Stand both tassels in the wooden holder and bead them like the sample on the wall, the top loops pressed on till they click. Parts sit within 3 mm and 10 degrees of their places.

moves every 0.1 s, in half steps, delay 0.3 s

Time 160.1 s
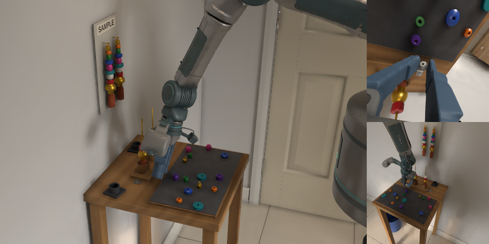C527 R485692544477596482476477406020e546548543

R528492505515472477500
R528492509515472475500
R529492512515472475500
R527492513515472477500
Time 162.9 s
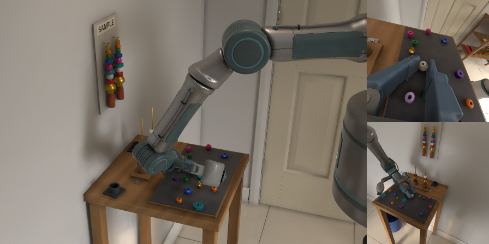C527 R511694563545556570585497448020e539581517

hold
hold
R506496500
R506496498
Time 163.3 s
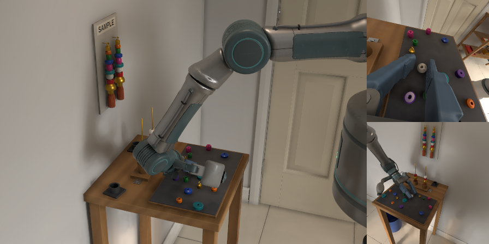C527 R511695563544556570585497448027e539581517

R504486494
R501476490
R495464486
R495462486
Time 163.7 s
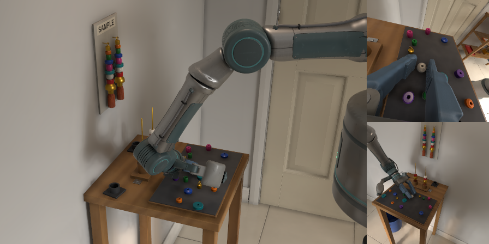C527 R511694562544556570586497448027e539580516

R496470492
R502484498
R502492500
hold
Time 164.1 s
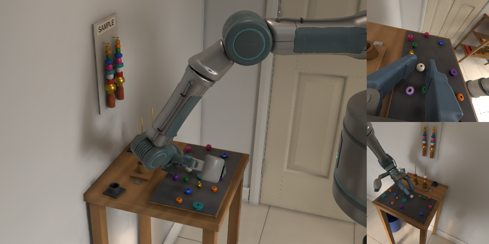C527 R510687560544557570586497448027e539574515

hold
hold
R504494502494504506497
R504490504485508511500
R504490504477512517500
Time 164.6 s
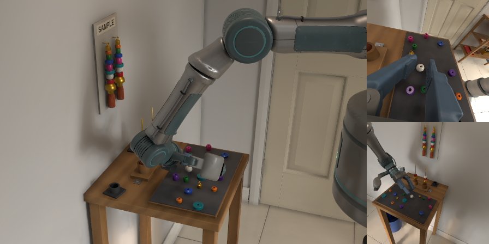C527 R510687560544556570585497448027e539574515

R504492504473514521500
R502490504471514523500
R502490504471516523500
R504492504471516523500
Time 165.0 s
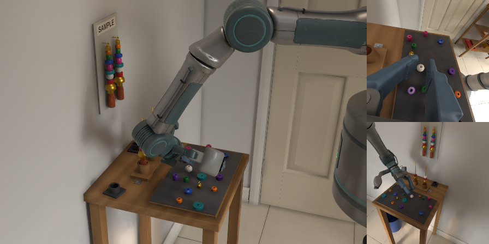C527 R510686560543568560582499443024e540563520

R504496504471516523500
R502500504471516523500
R502504504471516523500
R502508502471516523500
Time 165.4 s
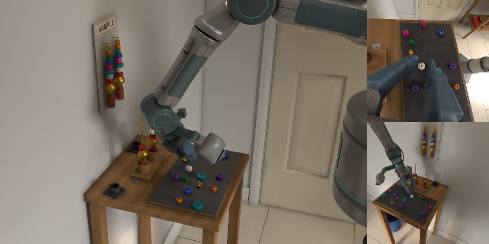C527 R510685561535585539575499434024e543551529

R502510500471514523500
R500510498471514525500
R500510496471516523500
R498510498473514521500
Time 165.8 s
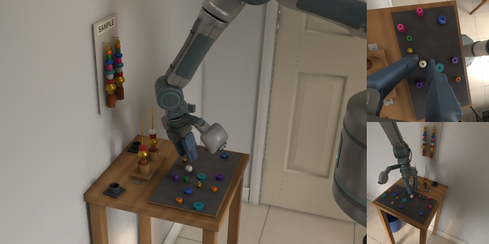C527 R510686561525595520568497427024e546546537

R498510498479510517500
R500508500487506511500
R502508498
R502506498
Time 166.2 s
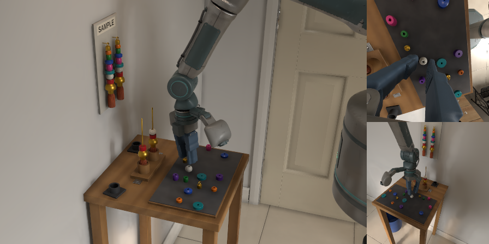C527 R509689561509600496560492421024e550543548

hold
hold
hold
hold
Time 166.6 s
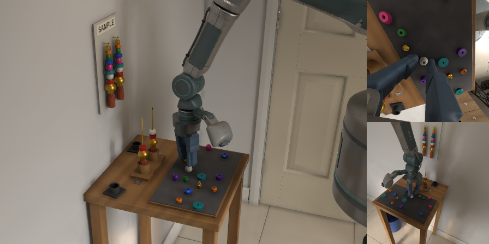C527 R509691560505600492559490420024e550544549

R504508498
R504518496
R504524496
R502522496
R502518498
R502514498
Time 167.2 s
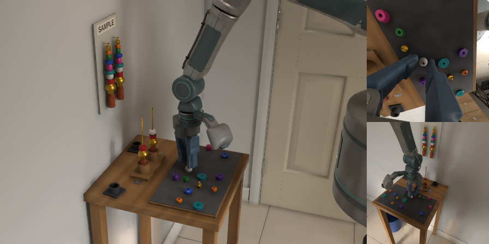C527 R509693560505600492559490420024e550545549

R502506500
R502502500
R502502500500500500492
hold
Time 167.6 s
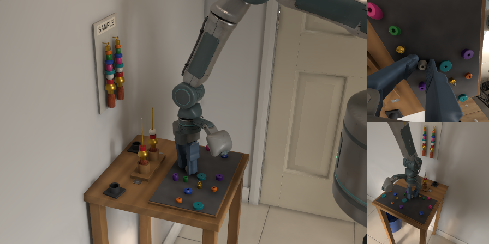C527 R509698559506600492559490420024e548549549

hold
hold
hold
hold
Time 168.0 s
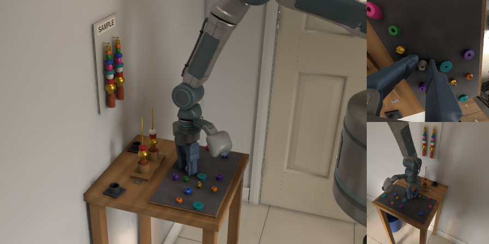C527 R509698559506600492559490420021e548550549

R502496500500500500495
R502488500
R502472500
R504454500
R498436500500506500500
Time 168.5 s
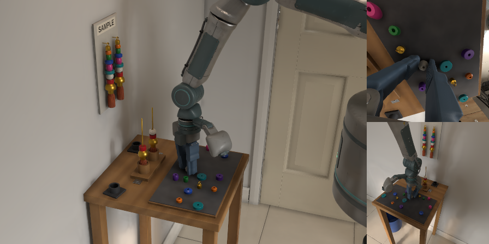C527 R509698559506600492559490420020e548549549

R488422499500514500500
R474414499500522500500
R464414498500524500500
R456416498498522500500
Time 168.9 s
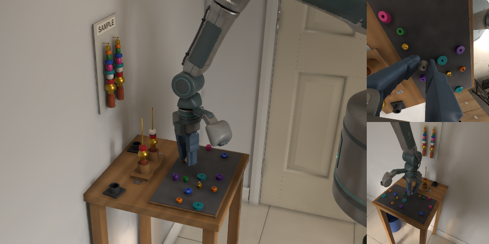C527 R509688559505600492557491418020e550542548

R452418498498522500500
R450422495500524500500
R446424495500524500500
R442428497500522502500
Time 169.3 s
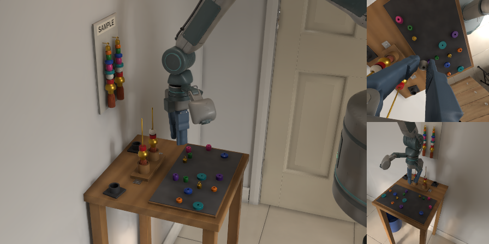C527 R499668559504600491540490409020e555530545

R440428499500522502500
R442436497500522500500
R446448495500524500500
R454462496500524502500
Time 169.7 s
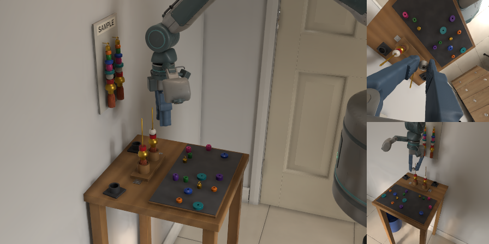C527 R486653559502600491523491403020e555528542

R464474498500522502500
R476484501500516502500
R484492501500508502500
R492494500
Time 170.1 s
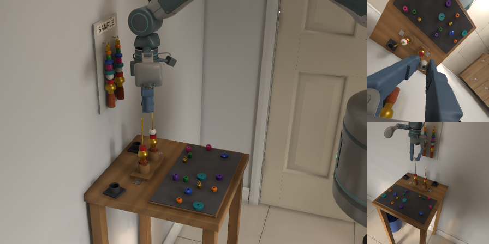C527 R475644558501600491506491401020e554530541

R498496500
R502498500500500500500
hold
hold
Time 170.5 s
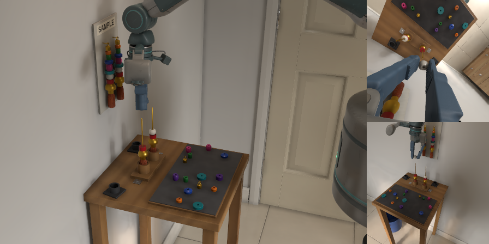C527 R472643558500600491503491400020e553532541

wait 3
R502508502
R500520502
R500530500
R502532500
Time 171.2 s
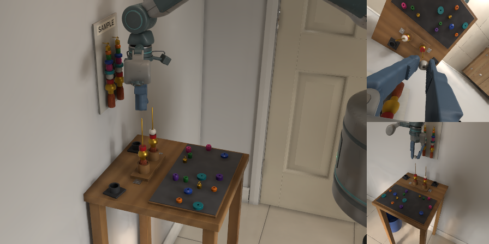C527 R472644558500600491503491400020e553532541

R504530500
R504528500
R504532500
R504540500
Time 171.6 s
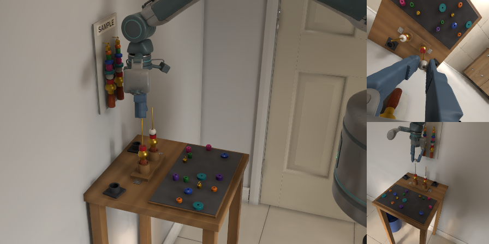C527 R472652558500600491503491400020e550537541

R504548500
R502546502
R502546500
R502544500
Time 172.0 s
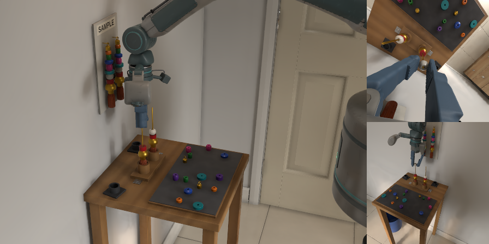C527 R472660558500600491503491400020e548542542

R504544500
R504538500
R502526500
R502512500
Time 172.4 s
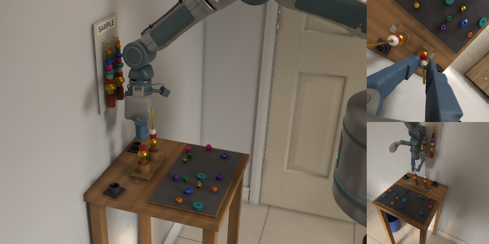C527 R472671558500600491503491400020e546550543

R502502500
hold
hold
hold
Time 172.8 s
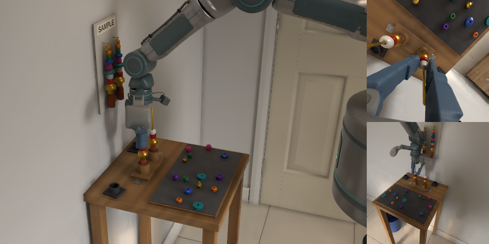C527 R472675558500600491503491400020e545553543

R504496502500500500510
R504496502500500500505
hold
hold
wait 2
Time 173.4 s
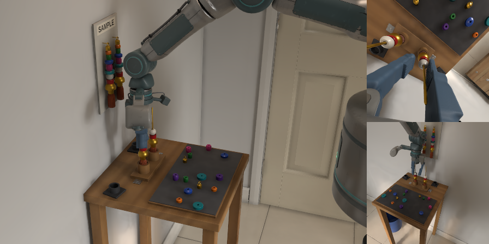C527 R472675558500600491503491400030e545553543

R506496498
R512496497
R524494497
R540492498
R560494499500500500505
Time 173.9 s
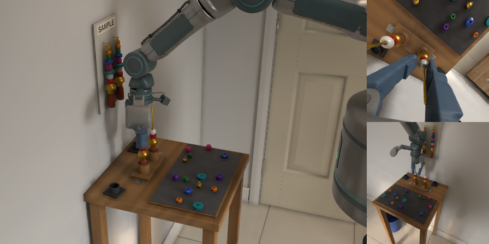C527 R472675558500600491503491400025e545552543

R580498496
R595506491498500500500
R603514485
R605526481496500500500
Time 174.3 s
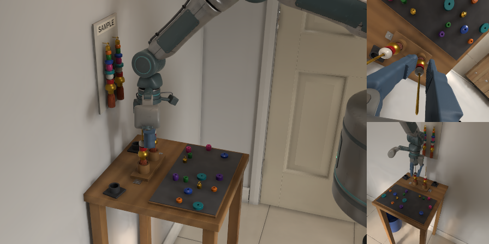C527 R482674557500600491503491400026e549542543

R601536477
R589542479496500498500
R569542482
R547540486496500498500
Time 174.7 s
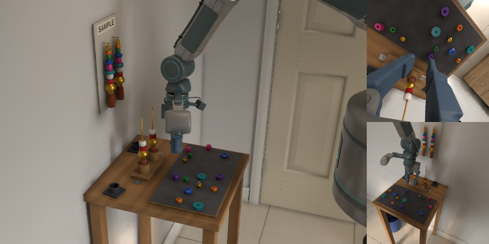C527 R503679553499599489503489401030e553534544

R528532491
R516524497498500500500
R508516498
R504508500
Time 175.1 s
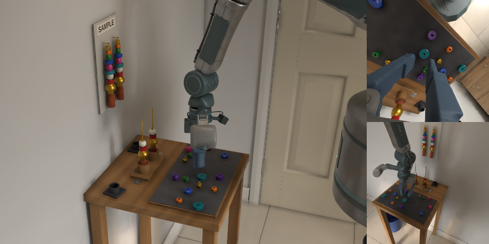C527 R516688550500599487503487401030e552537546

R502502500
R502500500
hold
hold
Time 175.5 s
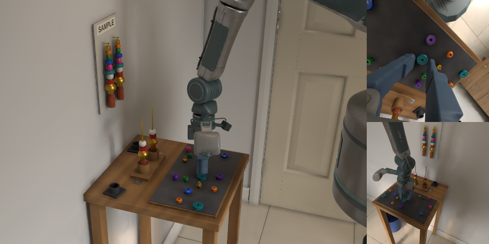C527 R517691549500599486503486401030e551539546

hold
R502506496
R502516494
R504522494
R502522496
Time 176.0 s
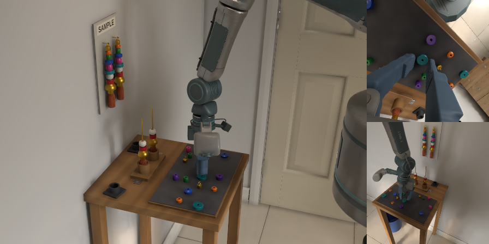C527 R517692549500599486503486401030e551539546

R502518498
R502512500
R502506500
R502504500
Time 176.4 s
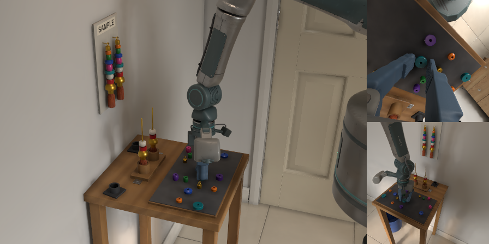C527 R517697548501599486503486401030e549544546

hold
hold
R502502500498500500492
hold
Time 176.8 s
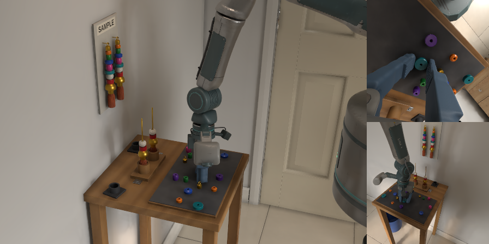C527 R517698548500599487503487401030e549544546

hold
hold
R504496498
R504488498500500500494
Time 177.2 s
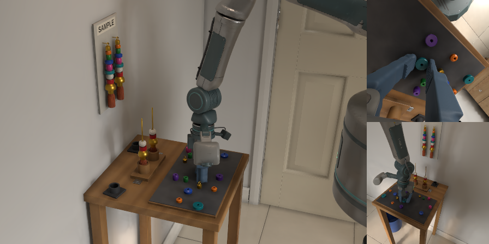C527 R517698549501599486502486401027e549545547

R502472498
R502456500
R494436502
R482420505
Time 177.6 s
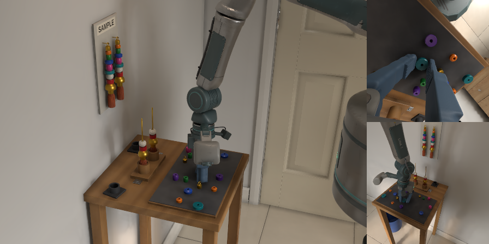C527 R517697548501599486502486401027e550542546

R466410506
R451408510
R441410511
R435412513
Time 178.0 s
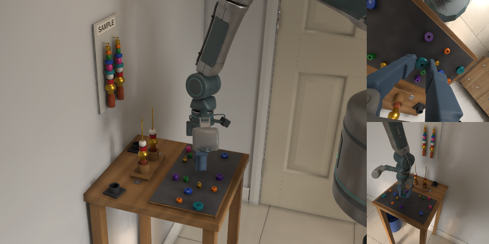C527 R514683549500599486503486401027e554531544

R431416514
R427418514
R425422514
R423426514
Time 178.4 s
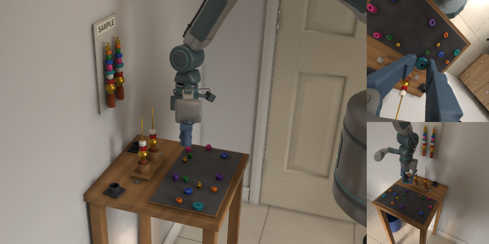C527 R501664551501599486502486401027e557525542

R427436512
R437448511
R451464510
R466478508
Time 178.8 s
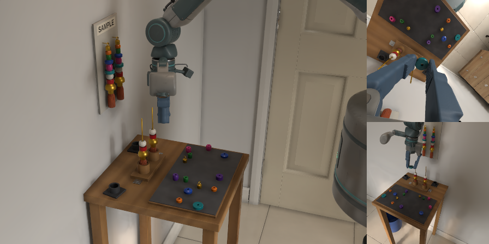C527 R484648555501599486502486401027e556526541

R476486507
R486492503
R492494502
hold
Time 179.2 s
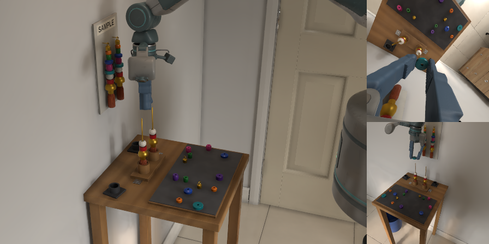C527 R474642557501599486502486401027e553531542

hold
hold
R502498502
hold
